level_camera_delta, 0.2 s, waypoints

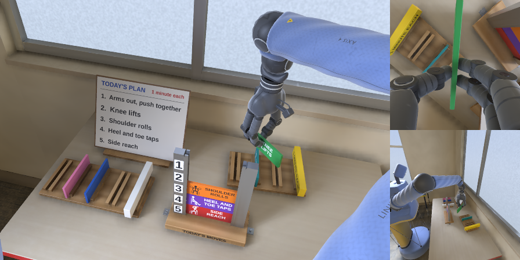R 223 645 724, 1 100 1, -85 1 -52, 2, tips 0 -14 176, 15 11 178, -15 10 178. Camera 900, 3 65 76, 100 -5 0

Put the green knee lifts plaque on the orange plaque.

R474466479499483501498t500518491i500486494m500486494
